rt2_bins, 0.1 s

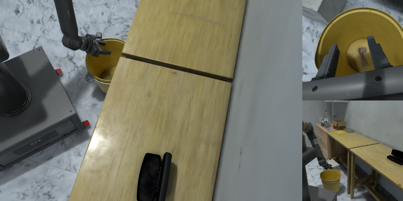R 538 -9 371, 69 -2 -73, -2 -100 0, 54. Camera 271 -885 1700, 22 34 -91, 86 -50 2

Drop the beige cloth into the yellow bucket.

0 124 129 144 128 128 128 50
